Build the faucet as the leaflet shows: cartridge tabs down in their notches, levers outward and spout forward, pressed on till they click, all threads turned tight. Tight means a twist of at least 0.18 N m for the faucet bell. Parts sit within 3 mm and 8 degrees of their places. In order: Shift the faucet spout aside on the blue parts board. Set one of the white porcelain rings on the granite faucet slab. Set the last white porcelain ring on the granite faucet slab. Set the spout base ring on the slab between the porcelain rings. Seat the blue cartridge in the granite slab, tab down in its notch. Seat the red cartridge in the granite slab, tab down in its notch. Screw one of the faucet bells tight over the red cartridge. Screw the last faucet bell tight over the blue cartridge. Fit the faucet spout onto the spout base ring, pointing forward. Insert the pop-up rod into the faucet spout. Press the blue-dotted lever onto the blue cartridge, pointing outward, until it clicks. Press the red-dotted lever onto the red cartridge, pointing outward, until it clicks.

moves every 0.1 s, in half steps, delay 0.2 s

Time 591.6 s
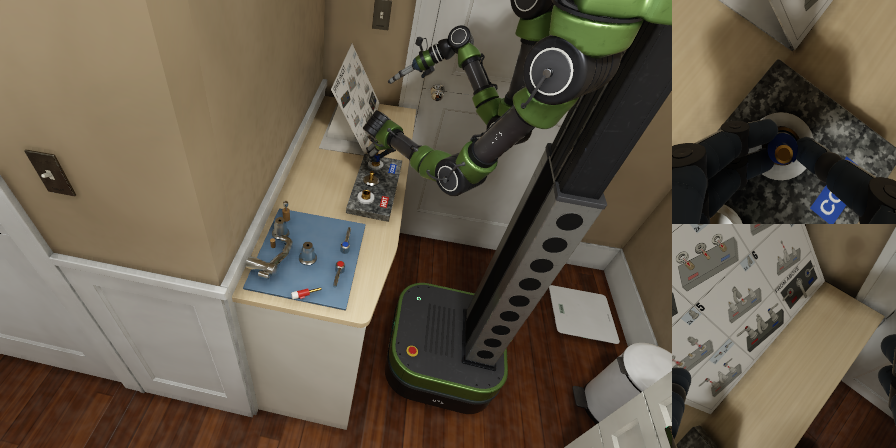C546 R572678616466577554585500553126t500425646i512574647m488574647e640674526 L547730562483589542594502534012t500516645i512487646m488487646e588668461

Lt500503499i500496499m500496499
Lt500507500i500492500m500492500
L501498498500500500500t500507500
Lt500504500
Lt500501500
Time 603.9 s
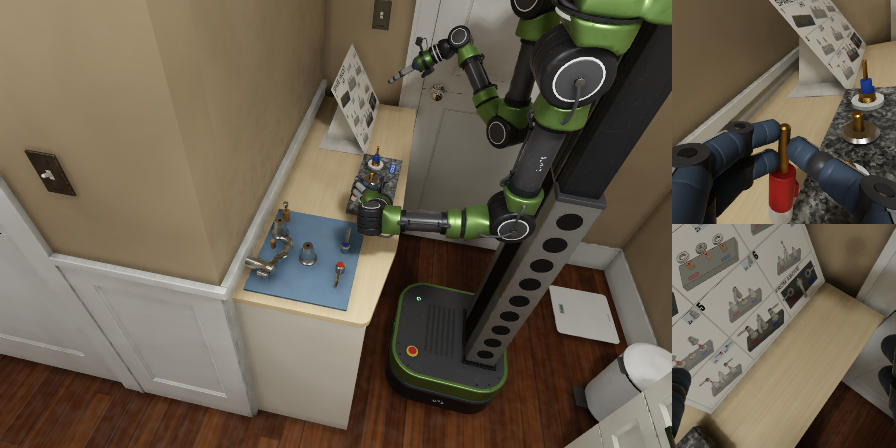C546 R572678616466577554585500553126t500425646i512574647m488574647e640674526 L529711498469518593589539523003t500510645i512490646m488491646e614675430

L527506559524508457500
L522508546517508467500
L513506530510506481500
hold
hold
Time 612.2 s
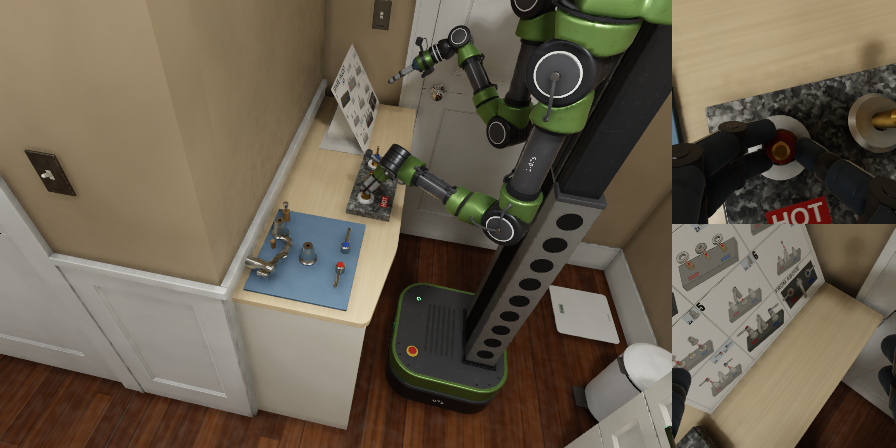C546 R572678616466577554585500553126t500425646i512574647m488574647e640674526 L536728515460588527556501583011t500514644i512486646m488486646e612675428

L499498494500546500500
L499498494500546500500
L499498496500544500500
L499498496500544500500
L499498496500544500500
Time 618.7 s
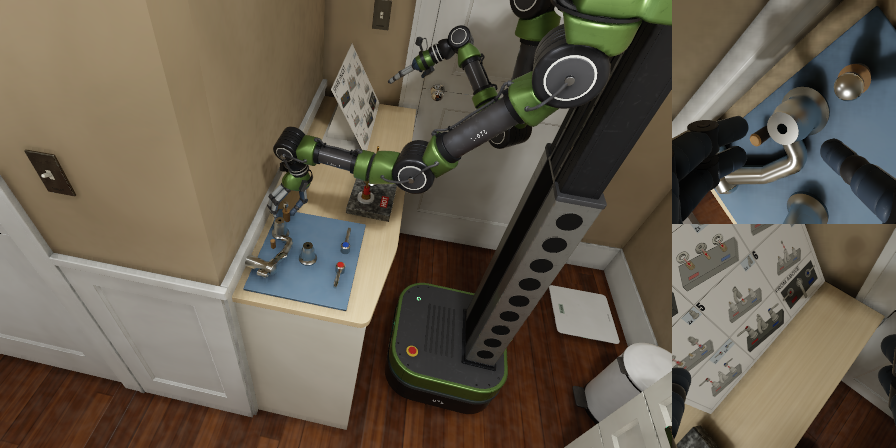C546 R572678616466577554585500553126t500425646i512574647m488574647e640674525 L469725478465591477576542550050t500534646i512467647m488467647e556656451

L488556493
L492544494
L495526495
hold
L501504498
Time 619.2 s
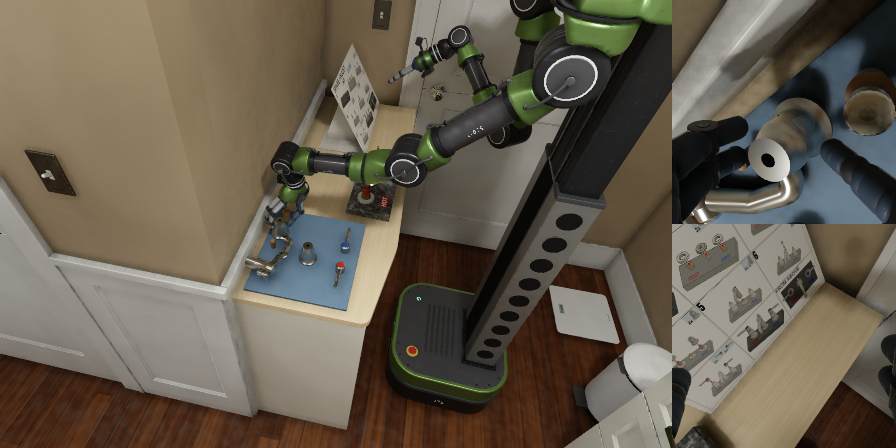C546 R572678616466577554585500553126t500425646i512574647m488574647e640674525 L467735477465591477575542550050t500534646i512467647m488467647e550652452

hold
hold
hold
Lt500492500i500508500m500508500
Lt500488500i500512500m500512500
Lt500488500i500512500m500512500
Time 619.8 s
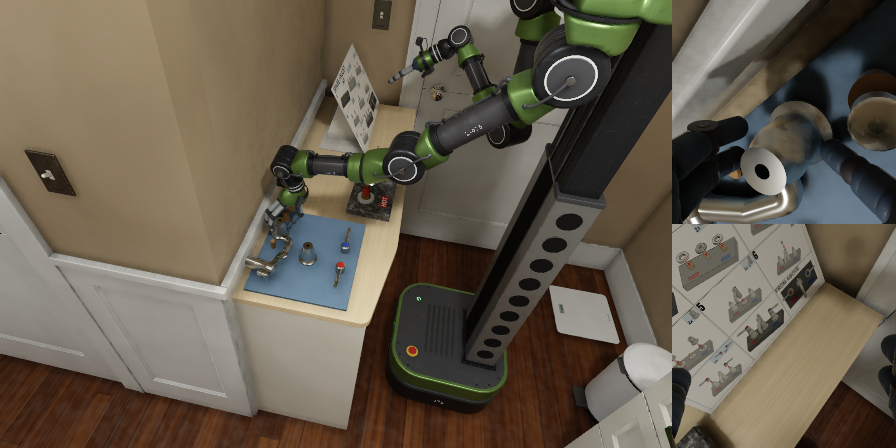C546 R572678616466577554585500553126t500425646i512574647m488574647e640674525 L466738476465591477575542550050t500534646i512467647m488467647e549651452

Lt500499500m500505500
Lt500486495i500510497m500511497
Lt500471487i500521492m500522492
Lt500461479i500529487m500530487
Lt500463480
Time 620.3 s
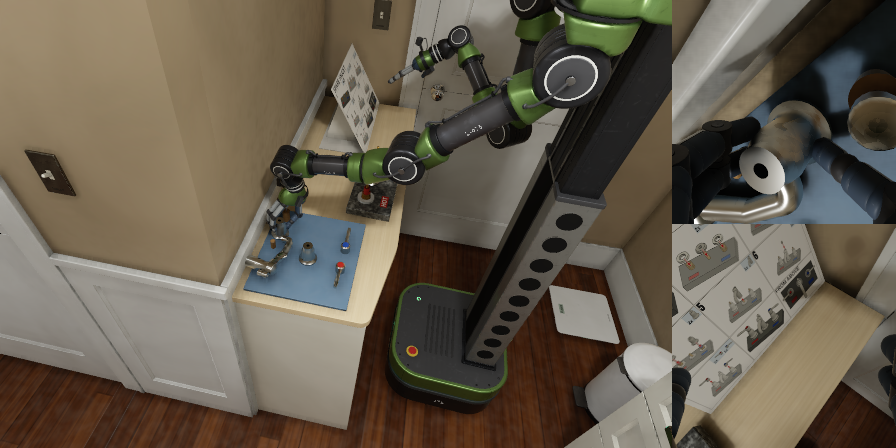C546 R572678616466577554585500553126t500425646i512574647m488574647e640674525 L466738476465591477576542550034t500527645i512476647m488475647e549651452

Lt500463481i500530487m500531487
hold
hold
L501496504
L500494508
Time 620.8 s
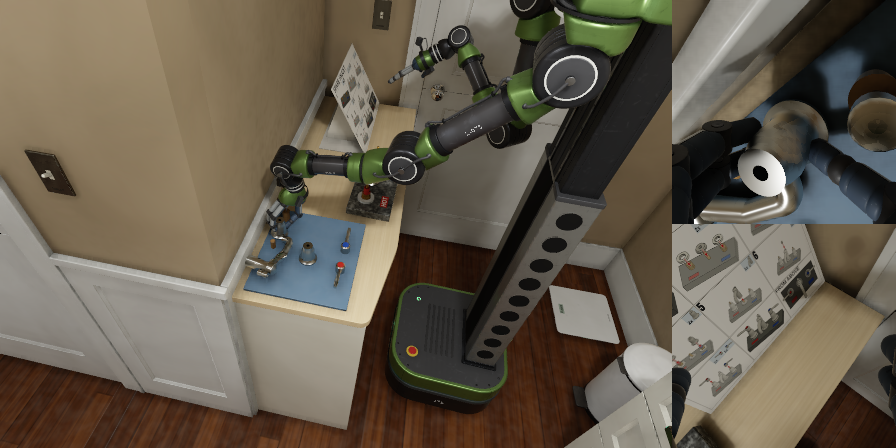C546 R572678616466577554585500553126t500425646i512574647m488574647e640674525 L466738476465591477576542550031t500524644i512476646m488476646e549651452

L500494510
hold
hold
hold
hold
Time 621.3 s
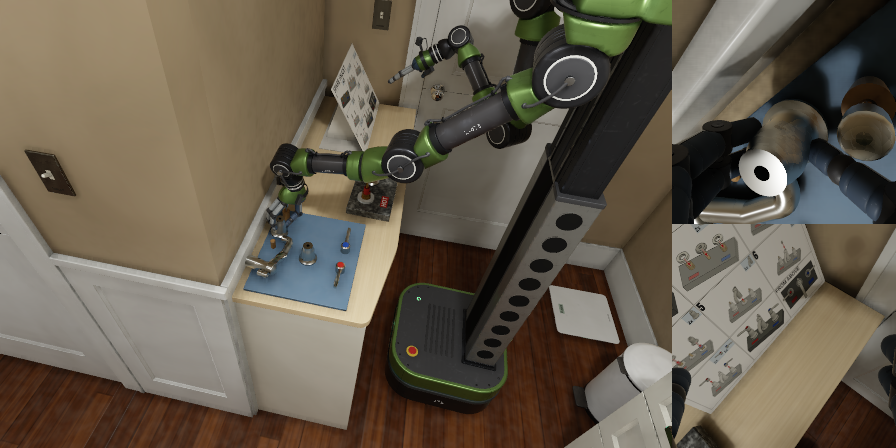C546 R572678616466577554585500553126t500425646i512574647m488574647e640674525 L466738478465591477576542550031t500524644i512477646m488476646e549650453

hold
hold
L501496498
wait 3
L502496500
R502488500e499490502 L502486500e496486501
R502472500e499474502 L502472500e496470501
R502458500e499460502 L502456500e496454501
R503454497e500454502 L504452499e496450501
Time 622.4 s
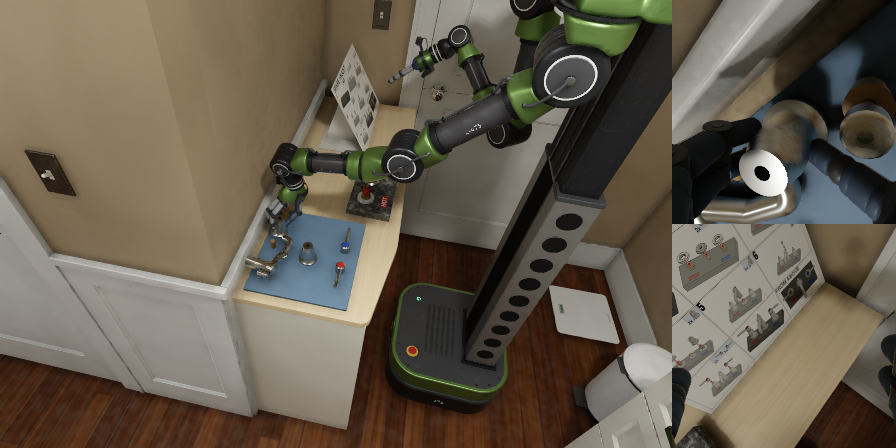C546 R572678616466577554585500553126t500425646i512574647m488574647e640674525 L466737478465591477576542550031t500524644i512477646m488476646e549650453

R503464497e500464502 L504462499e496458501
hold
hold
Lt500465482m500531486
hold
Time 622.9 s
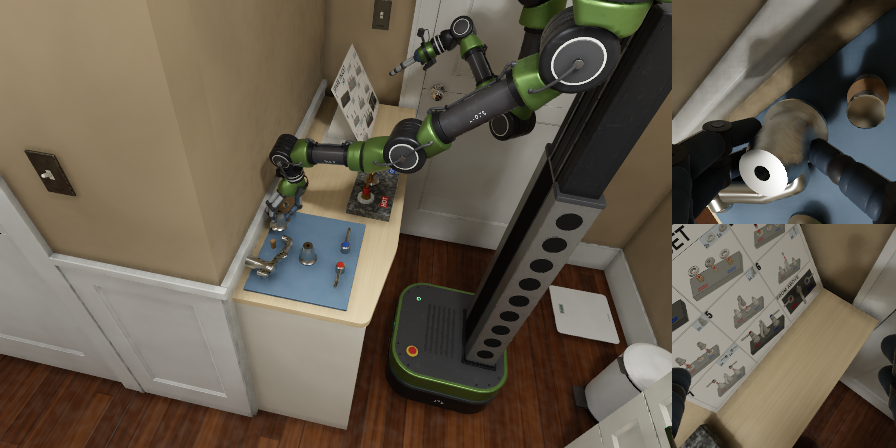C546 R572671616466577554585500553126t500425646i512574647m488574647e640667525 L466730478465591477576542550031t500524644i512477646m488476646e549643453

hold
hold
L506472499
L513446503500498500500
L533420517500496500500
L559410529500492500500
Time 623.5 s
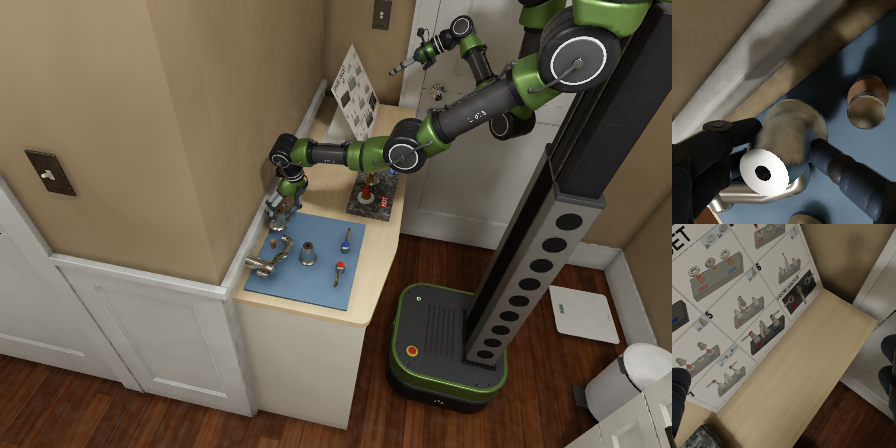C546 R572671616466577554585500553126t500425646i512574647m488574647e640667525 L466729478465591477576542550030t500524644i512477646m488476646e549643453

L585414543500490500500
L604424553500490500500
L616438560500490500500
L621450565500488500500
L623462567500488500500
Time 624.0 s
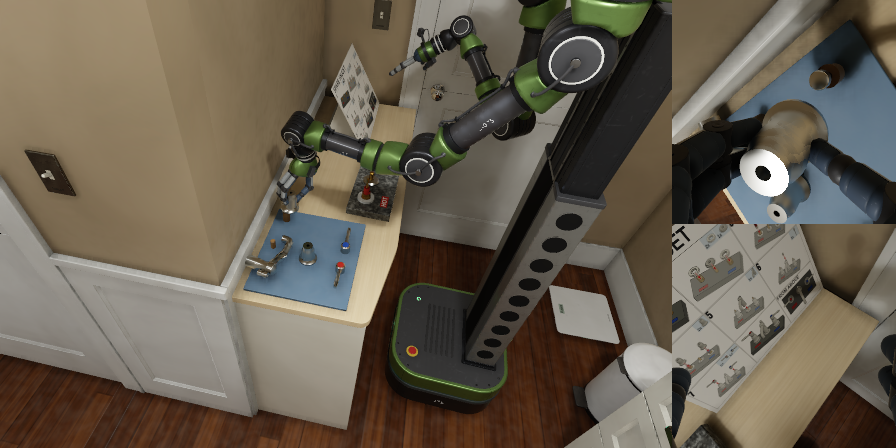C546 R572671616466577554585500553126t500425646i512574647m488574647e640667525 L477714484466591476573542554030t500524644i512477646m488476646e562653452

L625470566500488500500
L625476566500488500500
L628482568500488498500
L628486568500490498500
L628490568500490498500
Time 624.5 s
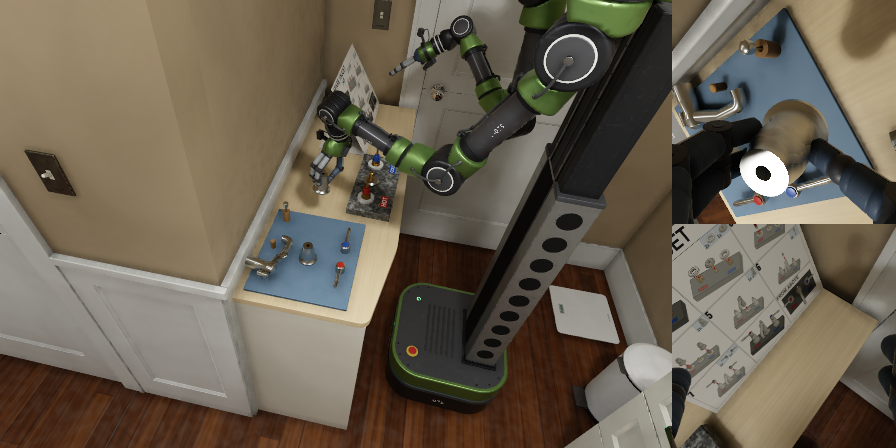C546 R572671616466577554585500553126t500425646i512574647m488574647e640667525 L501706497467591473569543559030t500524644i512477646m488476646e577660453

L625496566500490500500
L620500563500490500500
L604506553500490500500
L580510542
L551510525t500465483i500530486
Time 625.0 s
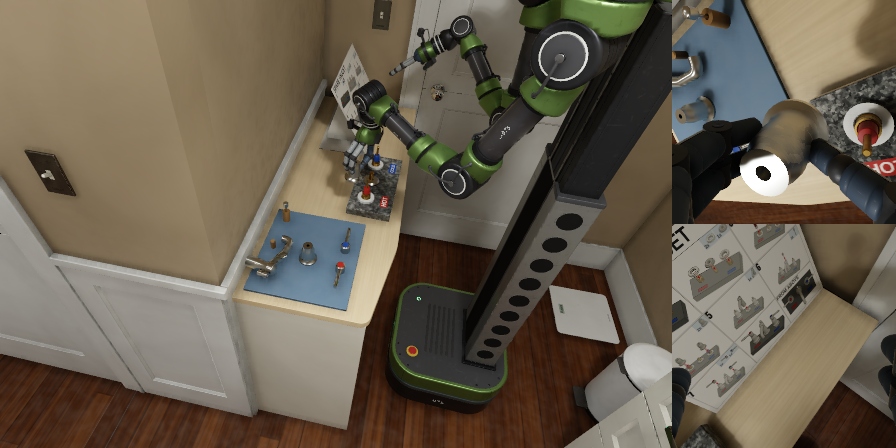C546 R572671616466577554585500553126t500425646i512574647m488574647e640667525 L525704511470590470564543564030t500524644i512477646m488476646e588663453

L526504512502498500500
hold
hold
hold
hold
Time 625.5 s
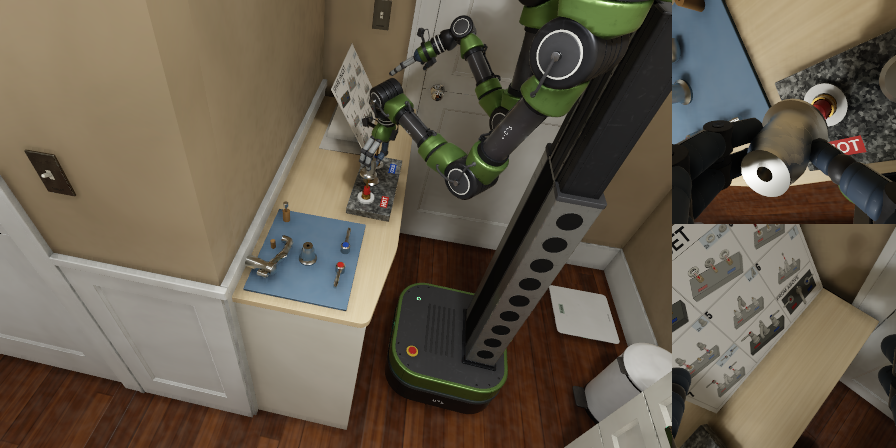C546 R572671616466577554585500553126t500425646i512574647m488574647e640667526 L536706516470590469562543566030t500524644i512477646m488477646e592663454

hold
L501502498505500495500
L500508498508500492500
L499520496511500487500
L499534496513500486500
L499548496510500489500
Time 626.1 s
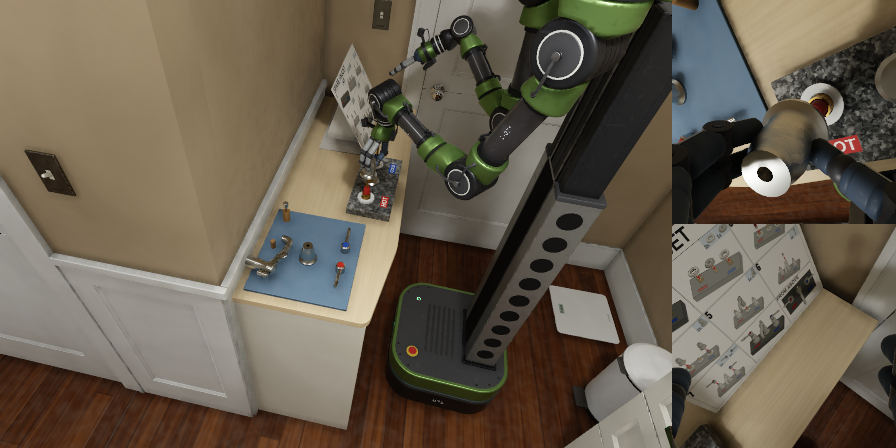C546 R572671616466577554585500553126t500425646i512574647m488574647e640667525 L536707517473592472563539567030t500524644i512478646m488477646e592663453

L501558496
L501564498503500497500
L503564497
L501554498
L501542498
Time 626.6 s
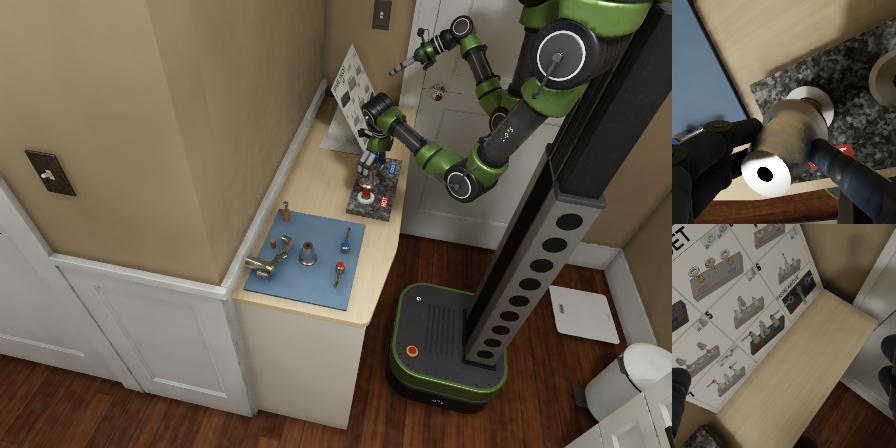C546 R572671616466577554585500553126t500425646i512574647m488574647e640667525 L535717516479595476565532569030t500524644i512478646m488477646e591664451

L501534498
L501532498
L501532498
L501530498
L501522498
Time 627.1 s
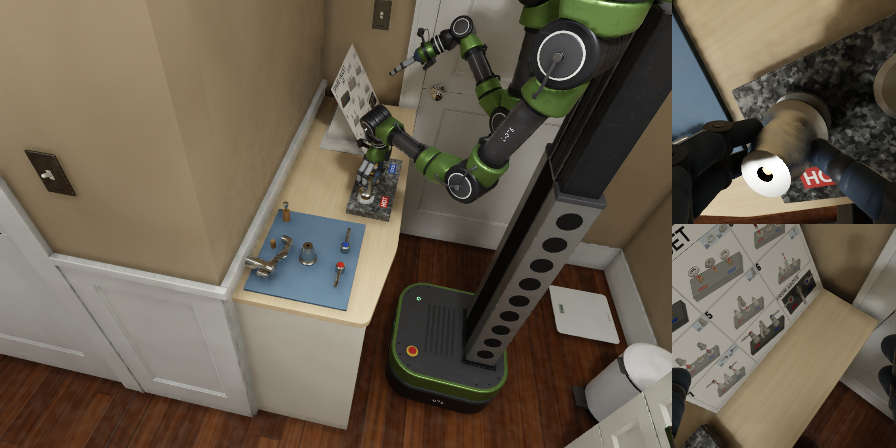C546 R572671616466577554585500553126t500425646i512574647m488574647e640667525 L535726516479595477565532569030t500524644i512478646m488477646e592664451

hold
hold
hold
L503500497500528500500
L503500495500558500500
L504500493500596500500
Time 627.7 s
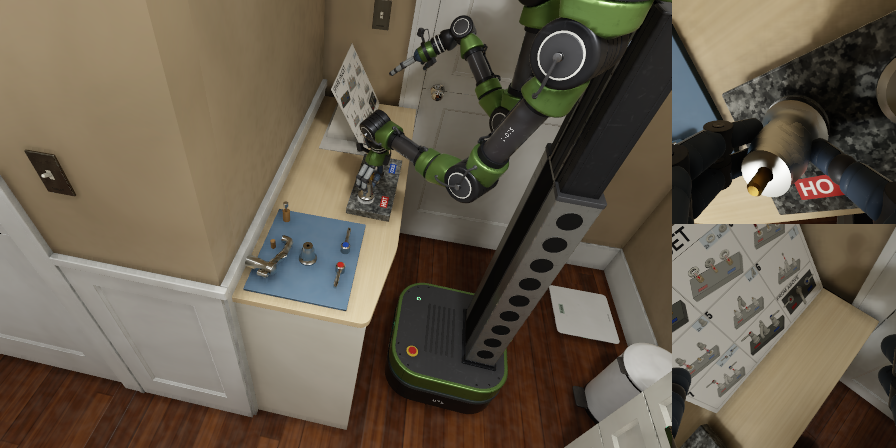C546 R572671616466577554585500553126t500425646i512574647m488574647e640667525 L535729516479595477565531569030t500524644i512478646m488477646e591664451

L504500491500622500500
L504500491500640500500
L502500489500648500500
L502500489500650500500
L499500488500652500500
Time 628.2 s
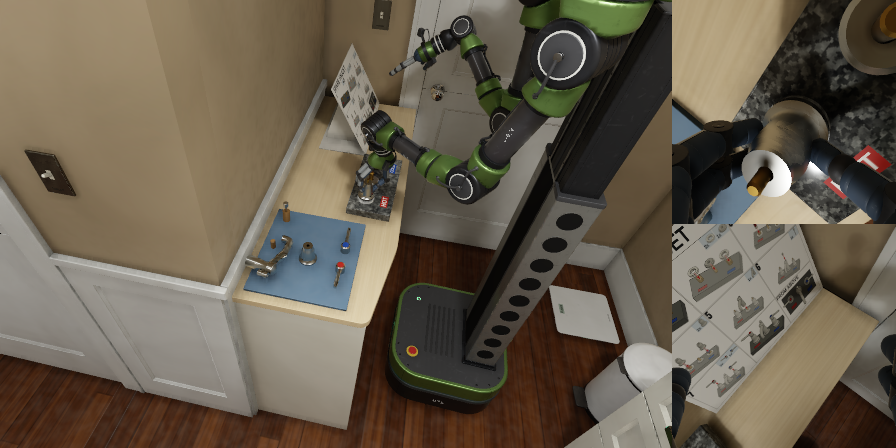C546 R572671616466577554585500553126t500425646i512574647m488574647e640667525 L536729516469595493593532519030t500525644i512478646m488477645e592664450

L497500488498652500500
L496500491498652500500
L494500491498650500500
L492500494499650502500
L492500494500652502500
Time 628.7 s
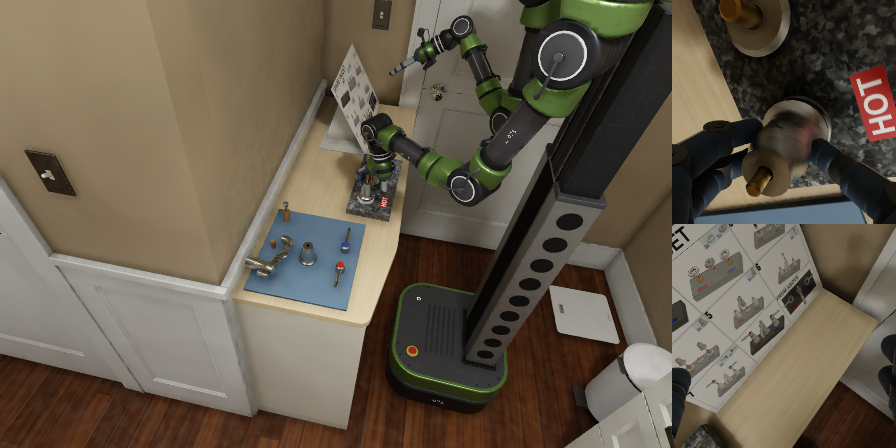C546 R572671616466577554585500553126t500425646i512574647m488574647e640667526 L536729515478595524564532430030t500525644i512478646m488477645e593665449

L491500496500652502500
L491500498500652502500
L492500500500652502500
L492500502500652502500
L492500502500652502500
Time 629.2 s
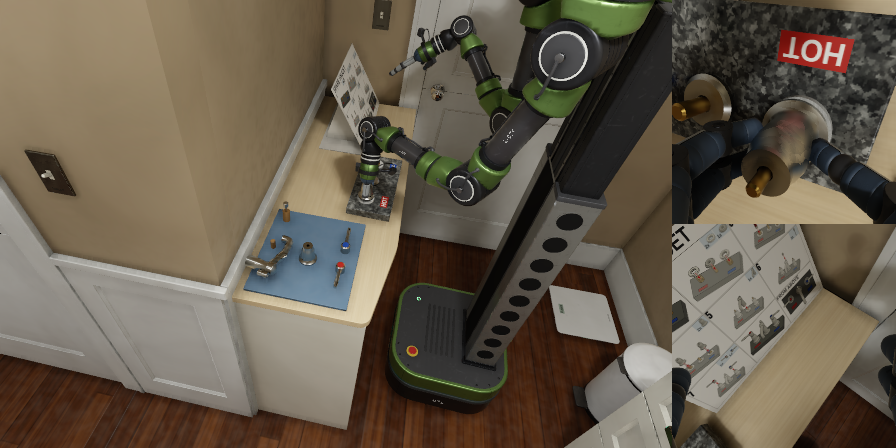C546 R572671616466577554585500553126t500425646i512574647m488574647e640667526 L535729515509595531474532409030t500524644i512477646m488477645e592664449

L495500503500652502500
L497500505500652502500
L498500507502652501500
L499500506502648501500
L501500506502634501500
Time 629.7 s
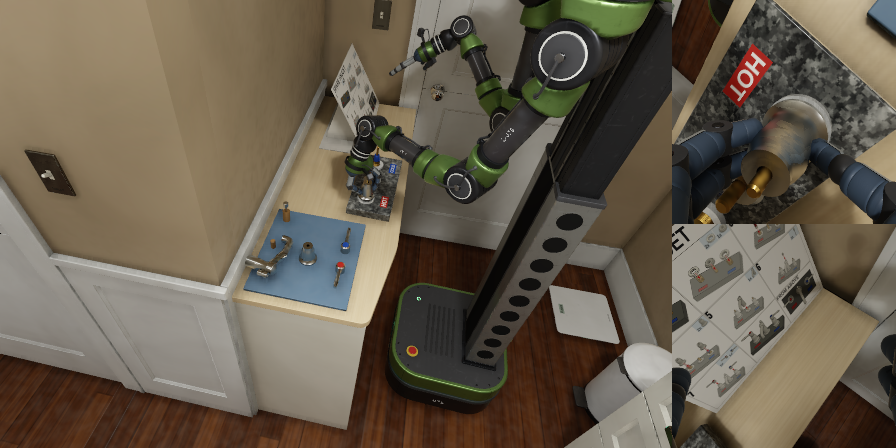C546 R572671616466577554585500553126t500425646i512574647m488574647e640667526 L534729515531595508408532476030t500524644i512477646m488477646e591664451

L501500504502610501500
L500500502502574500500
hold
hold
L500498498500504500500
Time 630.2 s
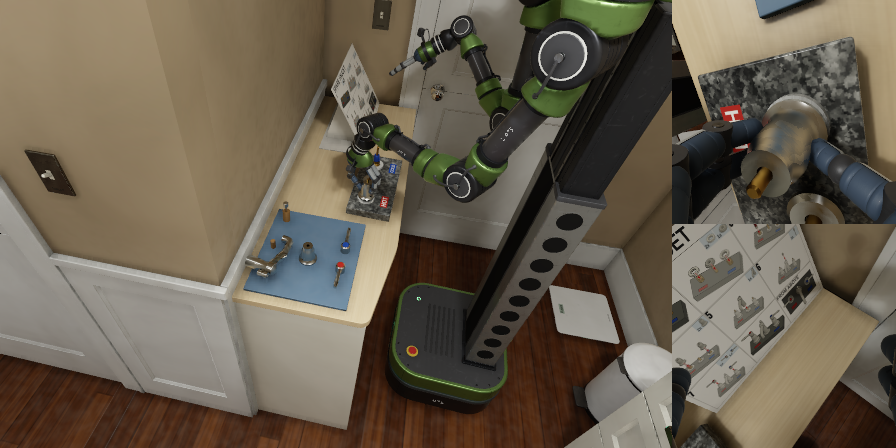C546 R572671616466577554585500553126t500425646i512574647m488574647e640667526 L534729516527595484419531550030t500524644i512477646m488477646e590664452

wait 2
L500500498t500481494i500516495m500516495
Lt500499500i500501500m500501500
Lt500501500i500499500m500499500
Lt500503500i500498500m500498500
Lt500504500i500498500m500498500
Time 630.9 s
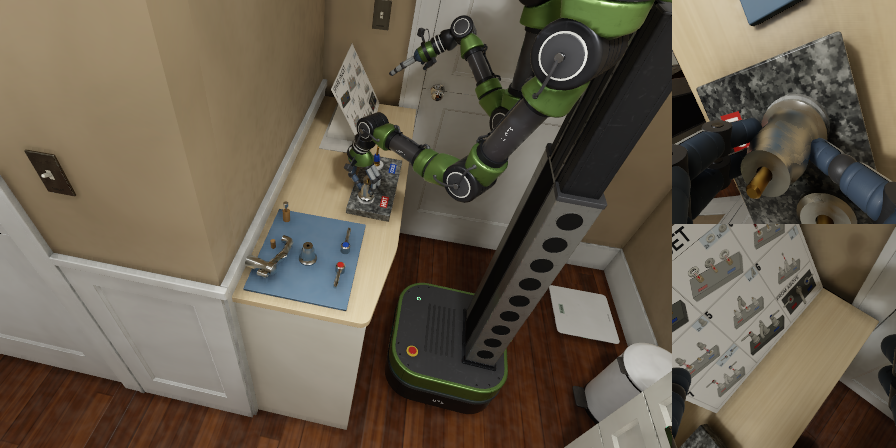C546 R572671616466577554585500553126t500425646i512574647m488574647e640667526 L534729516525595481426531559032t500525645i512476646m488475646e590664452

Lt500506500i500495500m500496500
Li500494500m500496500
Lm500496500
Li500498500m500498500
Lt500501500
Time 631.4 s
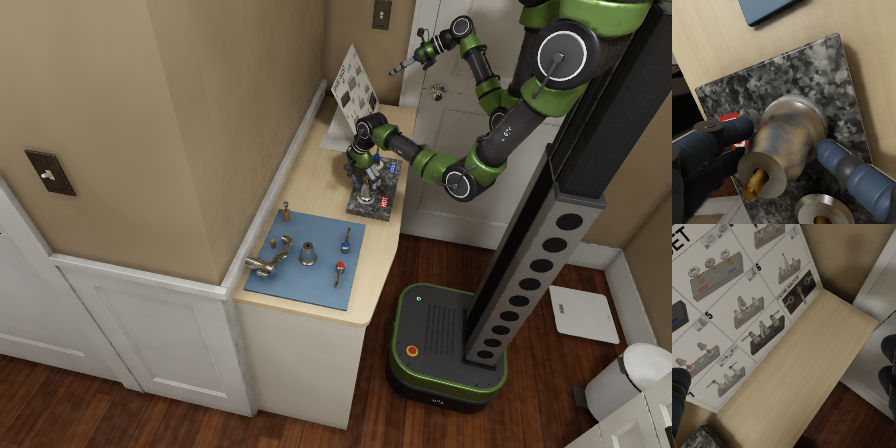C546 R572671616466577554585500553126t500425646i512574647m488574647e640667526 L534730516525595481426531559044t500531645i512470646m488470646e590663452

L501498498500484500500t500501501
L501498496500458498500
L501498494498424499500
L500500492497390497500
L500500492497368497500
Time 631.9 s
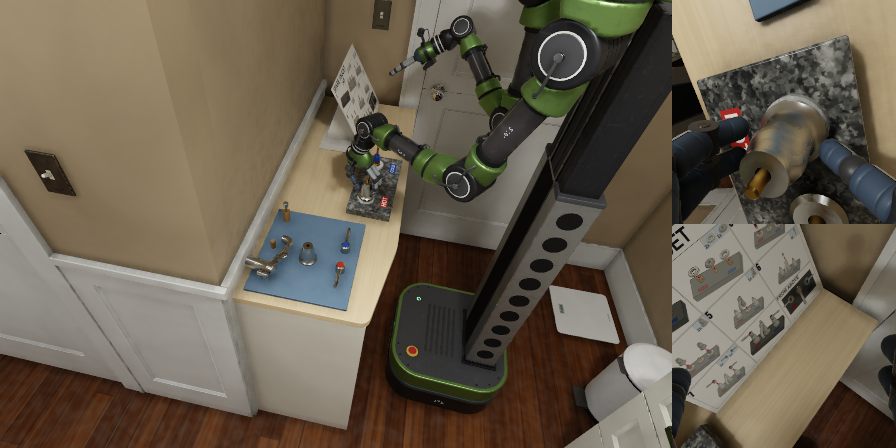C546 R572671616466577554585500553126t500425646i512574647m488574647e640667525 L534730516528595484420532550048t500533645i512468646m488468646e590664452

L500500490499354494500
L500498492499350496500
L502498491500348498500
L504500491500348498500
L506500492500348500500
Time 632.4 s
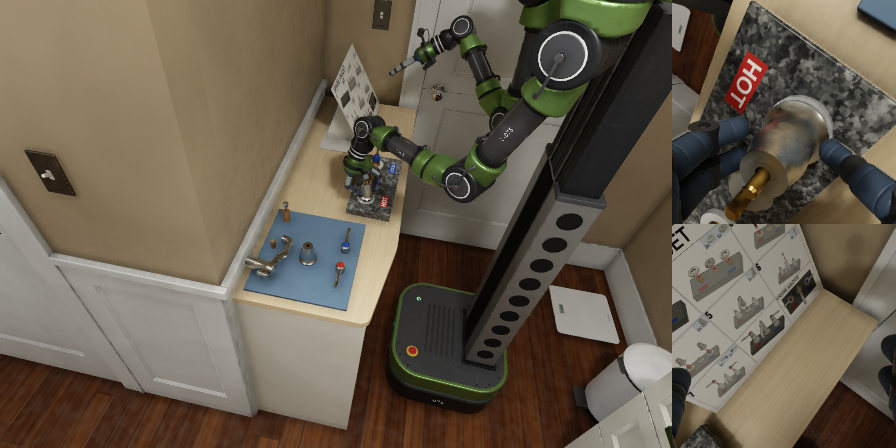C546 R572671616466577554585500553126t500425646i512574647m488574647e640667525 L534730515534594509409535477048t500533646i512468646m488468646e590664451

L506500492500348500500
L507498494500348500500
L509500496500348500500
L510498498498348500500
L508500500498348499500
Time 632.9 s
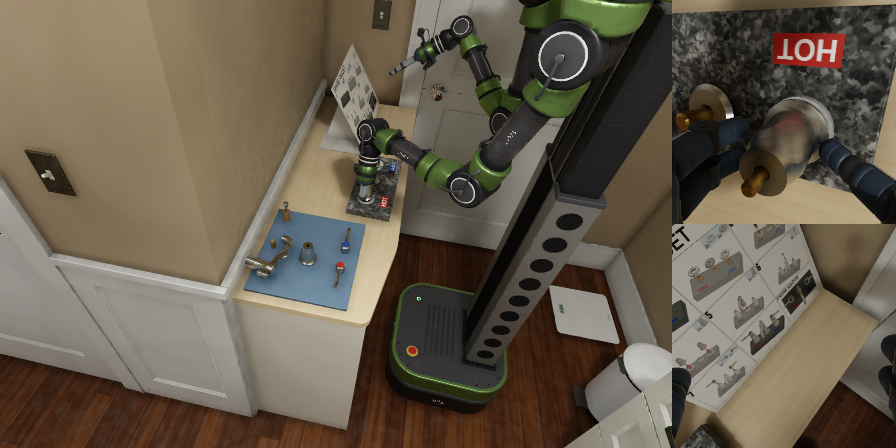C546 R572671616466577554585500553126t500425646i512574647m488574647e640667525 L535730515507593536483536408048t500533646i512468646m488468646e593665448

L508500500500348498500
L506500501500348498500
L507498502500350500500
L507498504500348500500
L505498505500348500500
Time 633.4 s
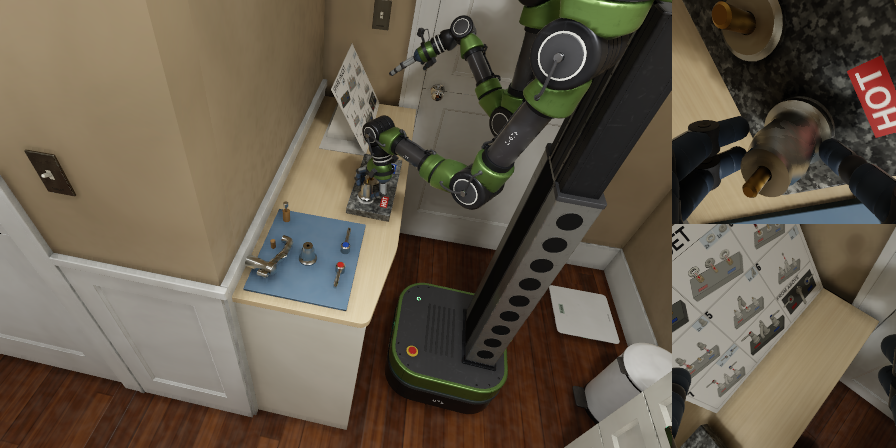C546 R572671616466577554585500553126t500425646i512574647m488574647e640667525 L535730515473593524570536439048t500533646i512468646m488468646e594665447

L503500505500348498500
L501498506500348498500
L501498506501348498500
L499498504502348500500
L499500502502348500500
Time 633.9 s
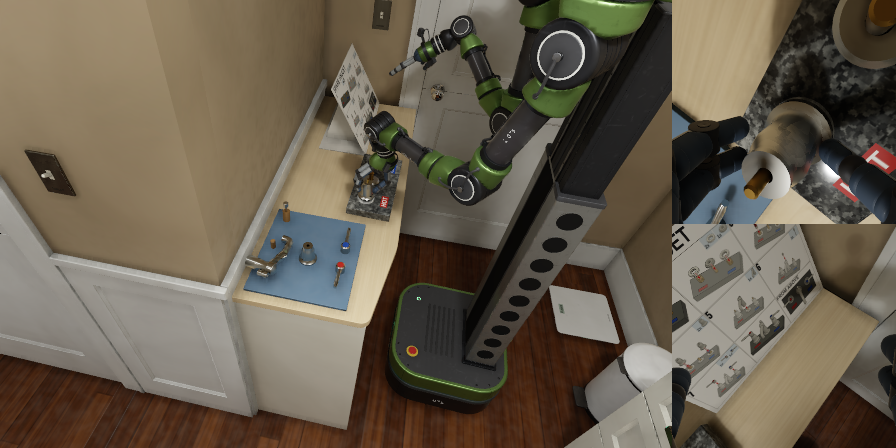C546 R572671616466577554585500553126t500425646i512574647m488574647e640667526 L535730516464593492591536519048t500533646i512468646m488468646e593664450

L497498503500348500500
L496498501500348500500
L494498501500348500500
L494498499502358501500
L496500499502376501500
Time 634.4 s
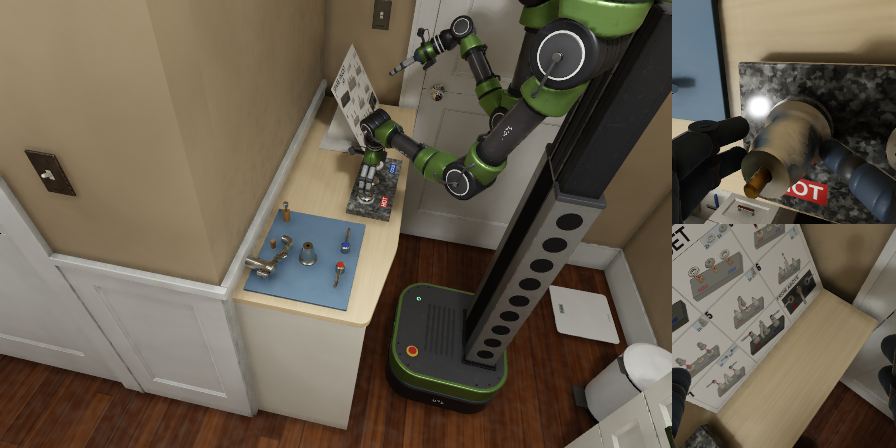C546 R572671616466577554585500553126t500425646i512574647m488574647e640667525 L535730516492593464520537591048t500533646i512468646m488468646e590663453

L498500499502408501500
L500498498500444502500
hold
L501498498
hold
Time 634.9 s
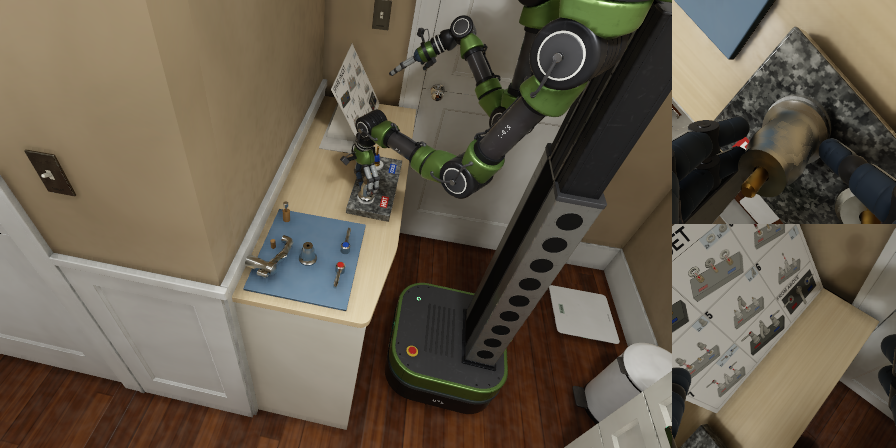C546 R572671616466577554585500553126t500425646i512574647m488574647e640667525 L534730516516593468457536583048t500533646i512468646m488468646e589663454

hold
Lt500496500i500504501m500504501
Lt500495500
Lt500495500i500505500m500505500
Lt500495500i500506500m500506500
Lt500495500i500506500m500506500
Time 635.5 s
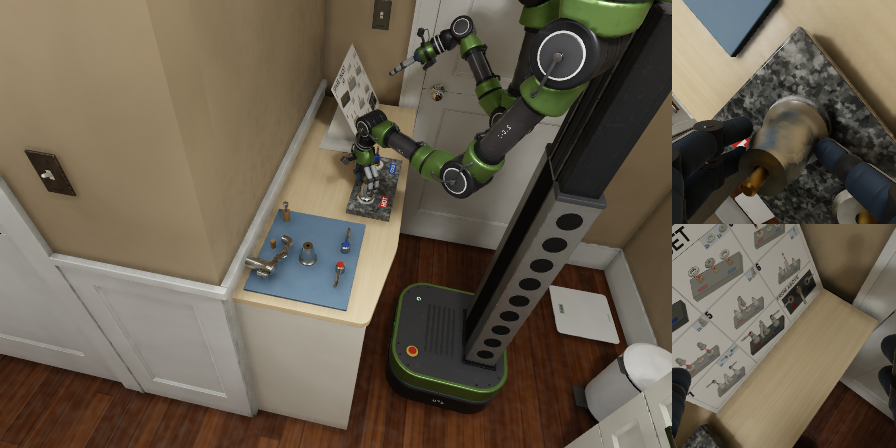C546 R572671616466577554585500553126t500425646i512574647m488574647e640667525 L534730516517593468455536582042t500530646i512471647m488471647e589663454

Lt500499500i500506500m500502500
Lt500495499i500504499m500504499
Lt500489496i500507497m500508497
L502500500500504500500t500484494i500510496m500511496
L504500499500528500500t500485495
L506498499500558500500i500511497m500511497
L508498498500594500500
L510498498500622500500
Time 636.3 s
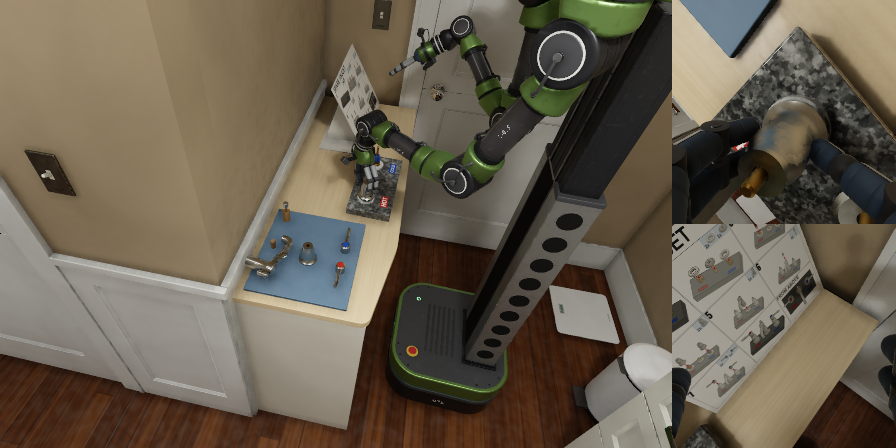C546 R572671616466577554585500553126t500425646i512574647m488574647e640667525 L534730516516593468456536582034t500525645i512475646m488475646e589663454

L510498498500640498500
L511498495500648498500
L511498493500650498500
L508498492500652498500
L508498490500652498500
